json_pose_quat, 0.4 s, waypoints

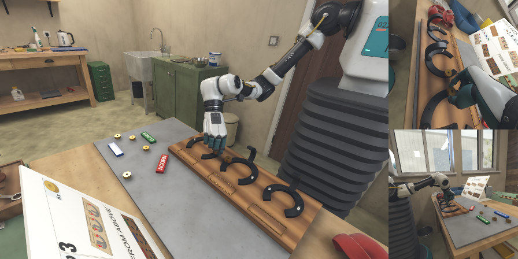R 452 -294 54, 0 0 -100, 63 78 0, 9, tips 10 29 125, 21 62 126, 7 45 70, -10 41 61, -22 41 56. Base. Camera 910 15 447, -64 -59 -50, -70 71 5
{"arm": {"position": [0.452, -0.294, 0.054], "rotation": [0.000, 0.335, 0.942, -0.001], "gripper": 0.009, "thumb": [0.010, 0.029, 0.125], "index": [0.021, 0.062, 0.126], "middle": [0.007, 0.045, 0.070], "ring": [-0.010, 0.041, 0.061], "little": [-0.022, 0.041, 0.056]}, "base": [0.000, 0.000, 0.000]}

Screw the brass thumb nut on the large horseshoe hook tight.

{"arm": {"rotation": [0.001, 0.335, 0.942, -0.001], "thumb": [0.017, 0.028, 0.124], "index": [0.015, 0.064, 0.125], "middle": [0.007, 0.045, 0.069], "little": [-0.021, 0.041, 0.055]}}
